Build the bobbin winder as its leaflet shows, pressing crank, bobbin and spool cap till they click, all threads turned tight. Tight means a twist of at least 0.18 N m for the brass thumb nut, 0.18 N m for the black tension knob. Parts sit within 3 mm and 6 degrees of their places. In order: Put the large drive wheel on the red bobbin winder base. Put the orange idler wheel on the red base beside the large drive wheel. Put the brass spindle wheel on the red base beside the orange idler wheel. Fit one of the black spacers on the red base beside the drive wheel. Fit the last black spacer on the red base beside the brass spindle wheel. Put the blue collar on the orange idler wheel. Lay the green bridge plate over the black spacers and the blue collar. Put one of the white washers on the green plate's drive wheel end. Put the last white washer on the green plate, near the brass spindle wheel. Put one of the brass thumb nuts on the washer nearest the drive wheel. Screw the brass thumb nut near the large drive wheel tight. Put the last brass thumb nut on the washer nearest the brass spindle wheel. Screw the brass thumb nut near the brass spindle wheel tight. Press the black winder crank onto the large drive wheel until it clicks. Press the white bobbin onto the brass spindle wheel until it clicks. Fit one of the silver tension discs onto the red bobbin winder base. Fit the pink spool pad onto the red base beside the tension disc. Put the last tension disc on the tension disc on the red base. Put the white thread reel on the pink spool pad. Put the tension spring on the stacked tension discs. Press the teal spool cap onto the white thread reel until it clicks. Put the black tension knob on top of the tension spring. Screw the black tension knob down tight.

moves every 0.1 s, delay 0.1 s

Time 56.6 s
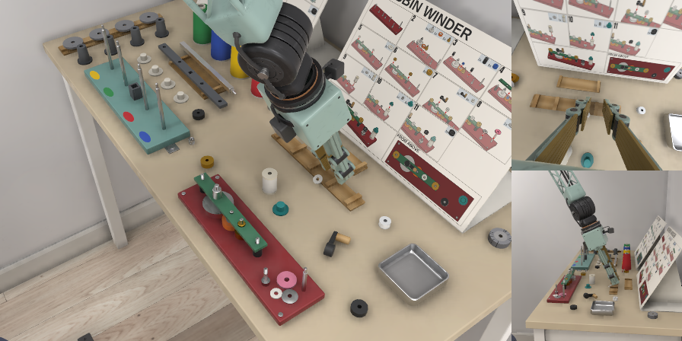C545 R538679434535591523555500417032e432513401

hold
R500508500
R500515500
R497514498
R493505495
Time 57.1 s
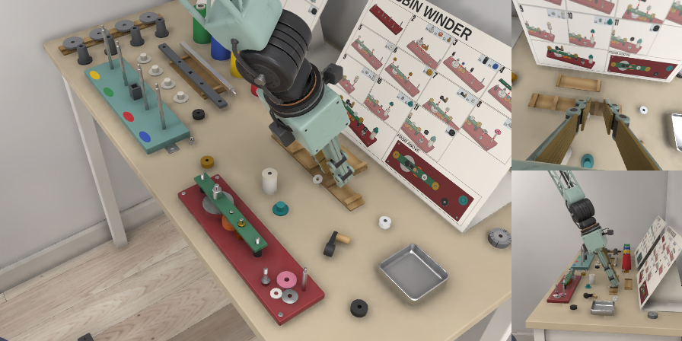C545 R538681434535591523555500417032e434515401

R490500493
R492502494
R492503494
R491504494
R491503494
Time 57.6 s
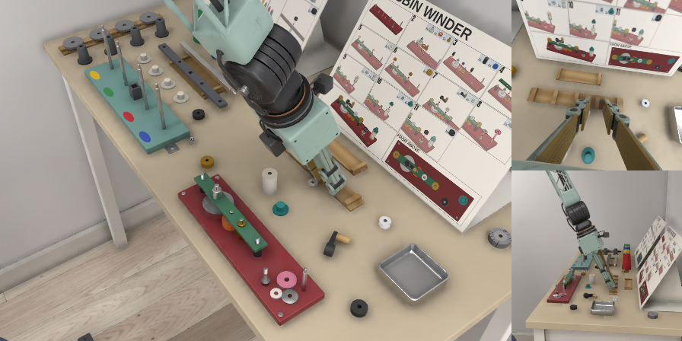C545 R534684431536590523555500417032e433513400

R491502494
R494500496
R497497499
R497489502501498503500
R496481503503495507500
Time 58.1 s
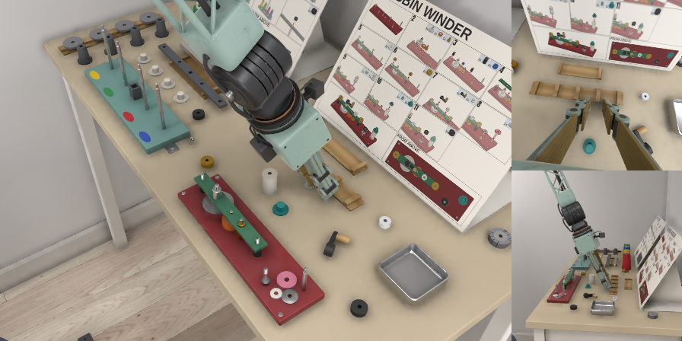C545 R531684429536590524555500416032e432512399

R495484502501495511500
R495495501499495513500
R496502502497496514500
R497502501496496514497
R495501503492498514500
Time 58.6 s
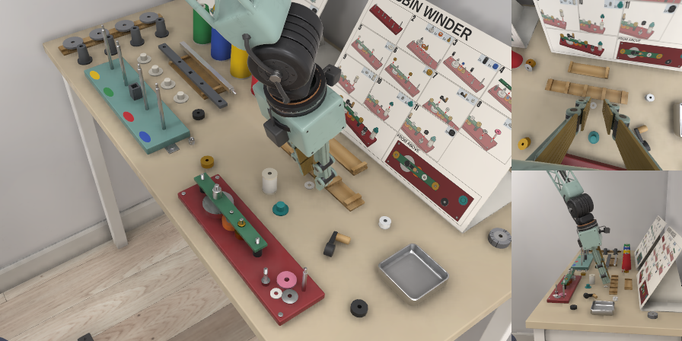C545 R528679430517595526560511421032e433513397

R494503503486500515500
R493504503482502514500
R494509502481503510500
R495511502483504506500
R497508502489502503500
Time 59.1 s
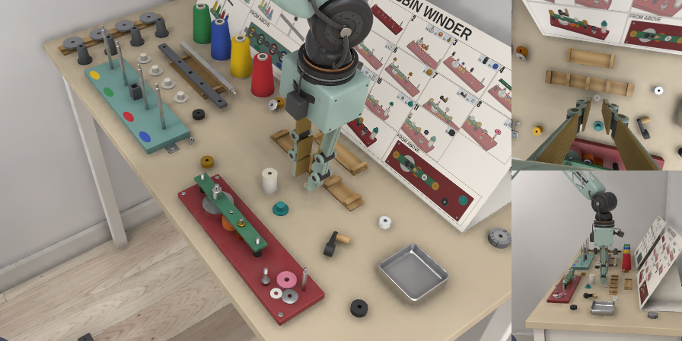C545 R525680431493600503557507418029e440523408

hold
hold
hold
R501508501
R501514502
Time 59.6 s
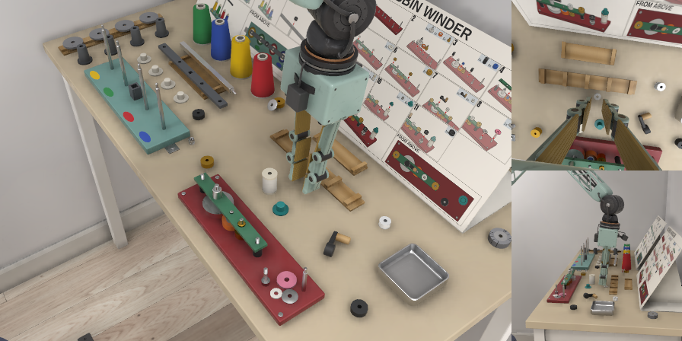C545 R524682432491599494555500417029e442526413

R501514501
R500508500
hold
R500507500500500500490
R500507500500500500490
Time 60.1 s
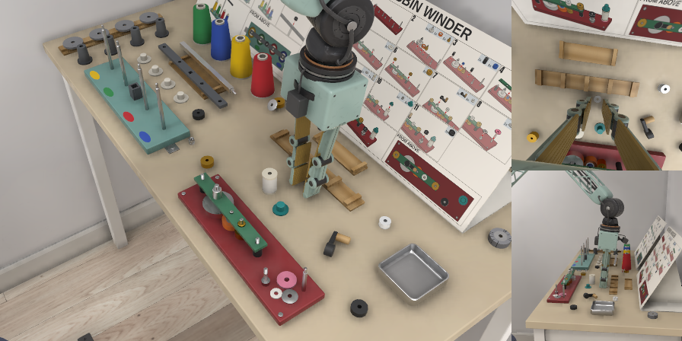C545 R525686432491599494556500417029e443528414

hold
hold
hold
R500506500499500501497
hold
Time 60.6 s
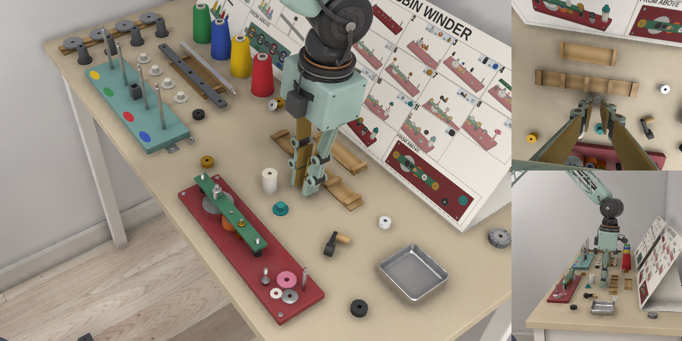C545 R525686432492599494556500417019e443528414

hold
hold
hold
R499501500500500500496
R499495500
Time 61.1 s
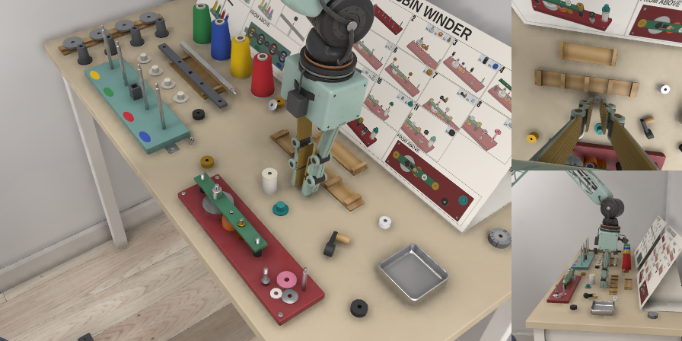C545 R525686432491599494556500417017e443528414

R496479499
R491465499
R477461498
R464469496
R453479495
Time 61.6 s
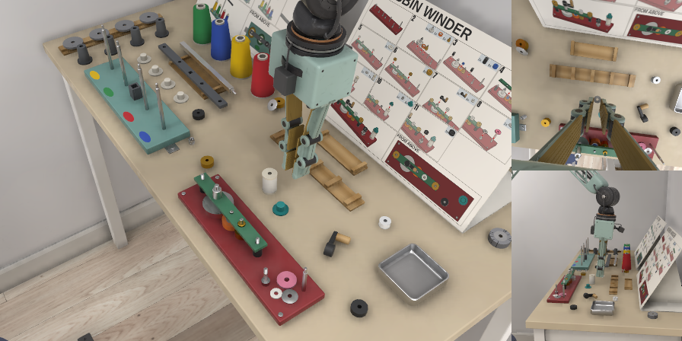C545 R518672431492600494556499417016e435519412

R449487494
R447492494
R446492494
R447492495
R449495495
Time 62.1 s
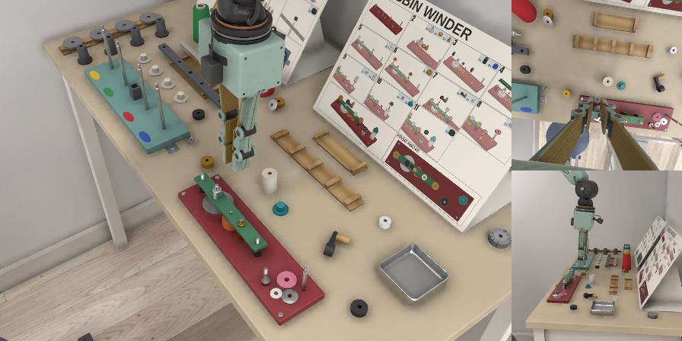C545 R490666428494600494556499417016e417500410

R461506496
R474517497
R488516499
hold
hold
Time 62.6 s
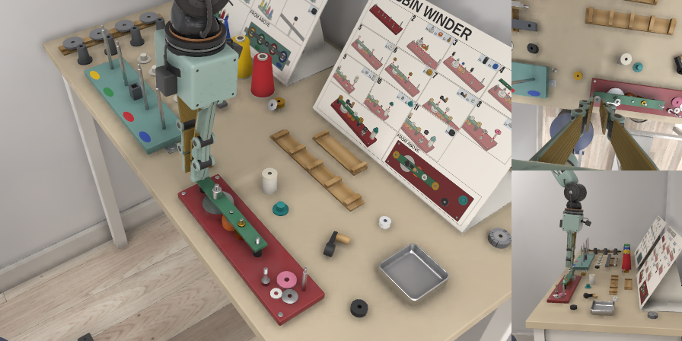C545 R475670427491599494556500417016e410495410

hold
R501503500
R501506500
R501509500
R500510500
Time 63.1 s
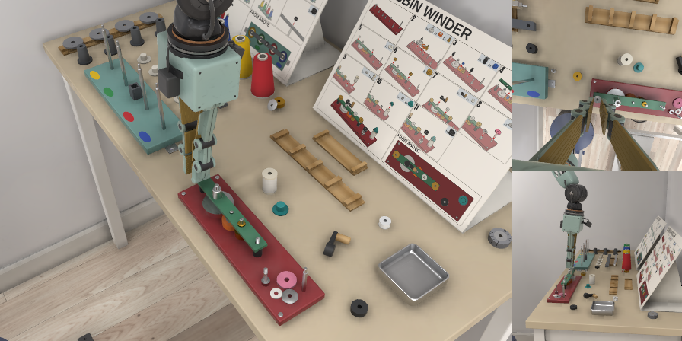C545 R475671427491599494556500417016e411496410

R500509500
R500506500
R500503500
hold
hold
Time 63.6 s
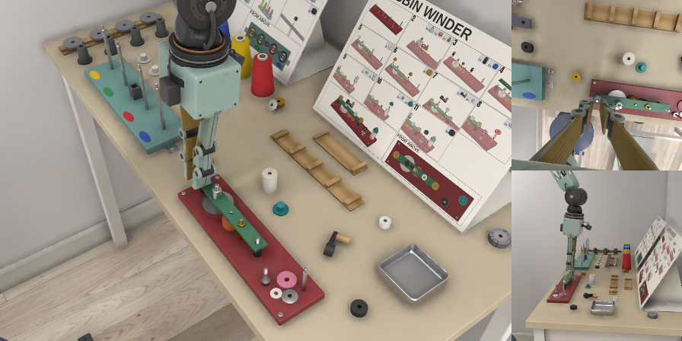C545 R475675427491599494556500417016e413498411

hold
R500501500500500500511
hold
hold
hold
R500492500
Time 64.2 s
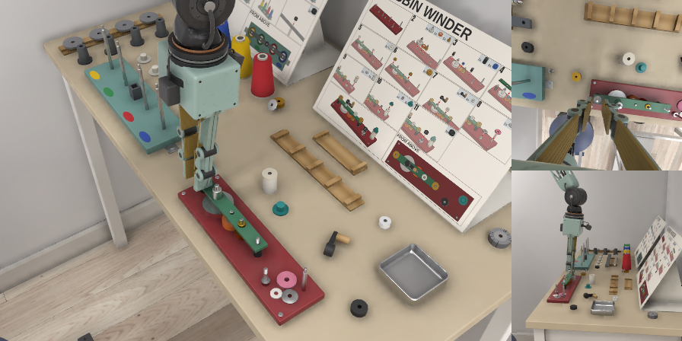C545 R475675427491599494556500417027e413498411

R500475499
R505466490
R514473474500499501500
R522487460500499501507
R525499454500498501500
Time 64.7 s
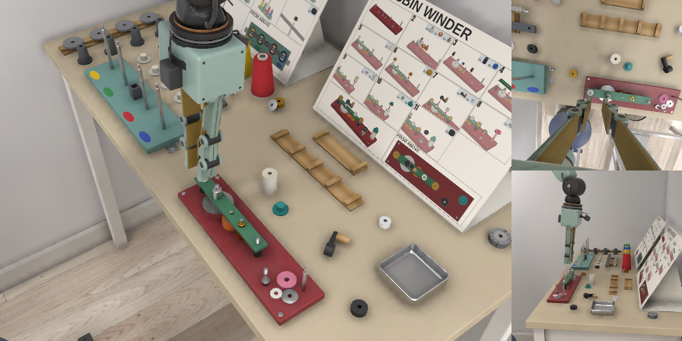C545 R479663420492599494556500417028e407493406

R525505452
R526508451499498500500
R526506450
R526506451498498499500
R526507451498497499500
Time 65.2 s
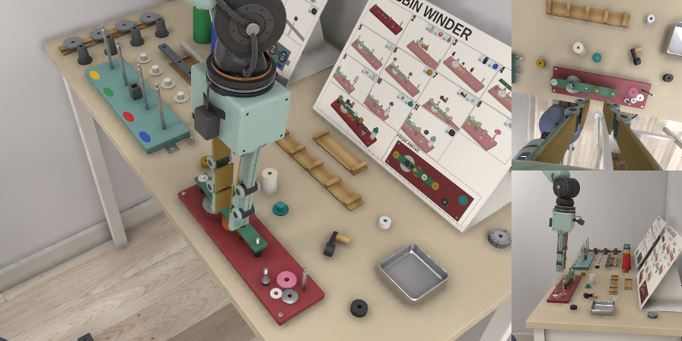C545 R493665394490599495559502419035e416497392

R526506451
R523509455498498499500
R518512465
R512511478
R506506489
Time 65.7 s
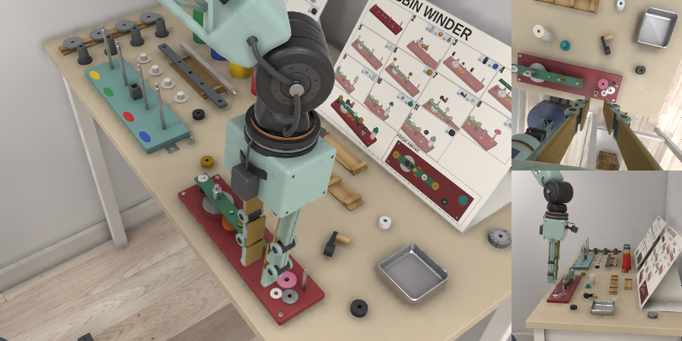C545 R504669373490599495562502421035e425504379

hold
R500501500
hold
hold
R496501505
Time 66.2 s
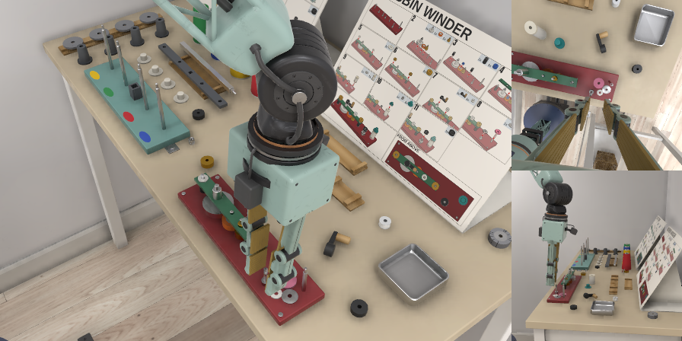C545 R505670371491599493562500421035e426505379

R493504510
R494511510
R497519505
R499524502
R499523500
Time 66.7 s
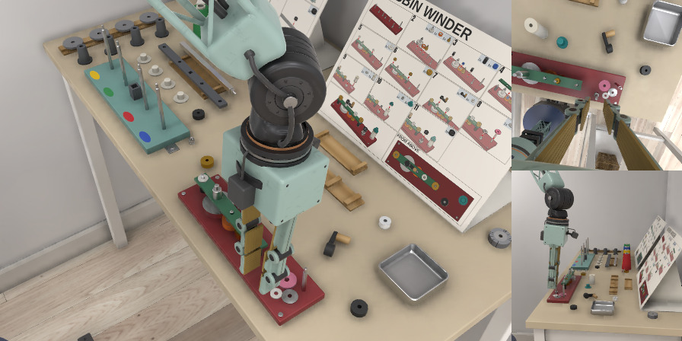C545 R503676375491599493562500421035e427506381

R500516500
R499508499
R496503499
R492501497
R490501496
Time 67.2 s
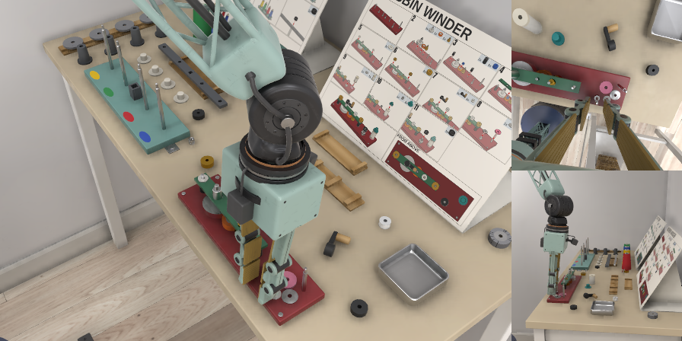C545 R502682374492599493562500422035e431509381

R491502496
R494501498
hold
R500498500
R501495500500499501500
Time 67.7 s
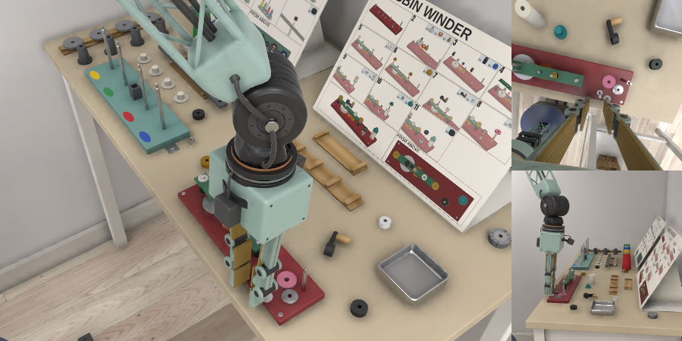C545 R498682373492599493562499422035e429507380

R503490498500498500500
R505487495500496500500
R507492492500493501500
R508500492500490501493
R508505492500490500500
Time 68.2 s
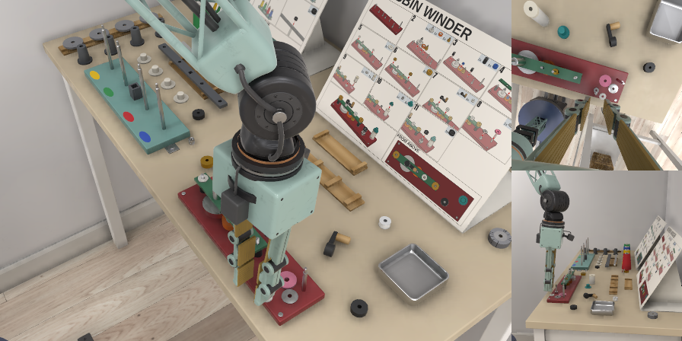C545 R500677371492599492567500426035e427506379

R506504493500492500500
R504502496
hold
R500500500500500499500
hold
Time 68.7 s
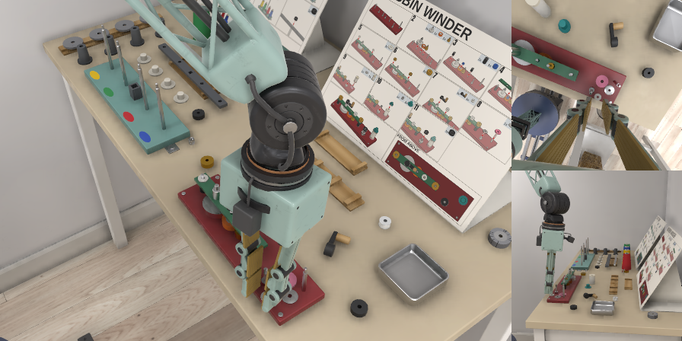C545 R503679368492599492575500434028e429508378

hold
hold
R500506500
R500513501
R500513500
R500508500
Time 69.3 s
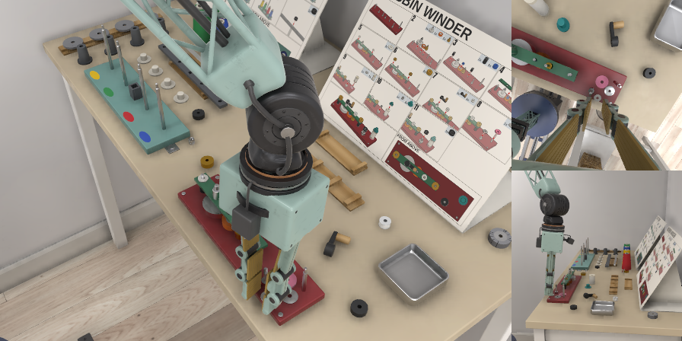C545 R503681368493599492575500434028e431509378

R500506500500500500490
hold
hold
hold
R499505500499500500497
